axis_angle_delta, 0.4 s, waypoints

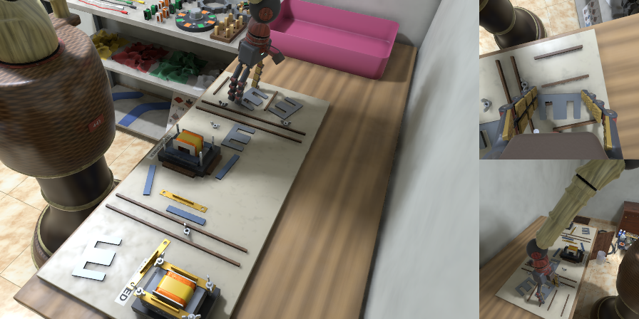R 532 317 40, -14 0 -99, 20 98 -2, 96. Base. Camera 875 -547 692, -26 64 -72, 91 41 4

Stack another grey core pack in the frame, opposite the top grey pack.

position: 0.0 -0.1 1.0; rotation: -0.16 0.13 -0.98 0.5; gripper: 8.4
base: 0.0 0.0 0.0
